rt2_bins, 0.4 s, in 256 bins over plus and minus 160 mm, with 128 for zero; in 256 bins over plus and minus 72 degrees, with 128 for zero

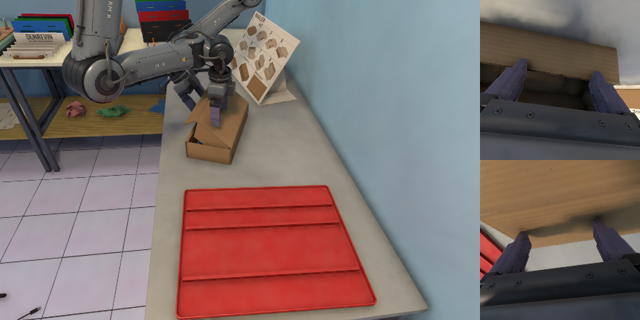R 202 -106 135, 0 0 -100, 14 99 0, 94. L 122 34 76, 60 -8 -80, 14 99 0, 94. Base. Camera 293 -921 657, -1 75 -66, 100 6 5

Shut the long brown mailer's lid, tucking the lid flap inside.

0 123 128 121 128 128 128 0 128 128 128 128 128 128 0 128 128 128
